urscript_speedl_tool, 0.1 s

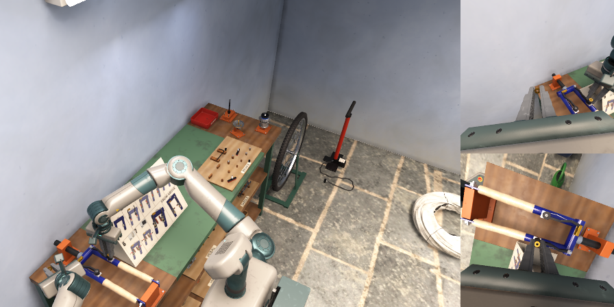R -416 1429 973, 0 100 0, -95 0 30, 14. L -546 1248 778, -59 56 58, 70 0 72, 14. Base. Camera 1568, 4 66 75, 100 -6 0

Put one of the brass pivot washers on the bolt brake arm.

speedl(in_tool([-0.003, 0.000, 0.025, 0.00, 0.00, 0.00]), a=5) # right
rq_move(234) # right
speedl(in_tool([0.000, 0.000, 0.000, 0.00, 0.00, 0.00]), a=5) # left
rq_move(234) # left
set_base([0.000, 0.000, 0.00])
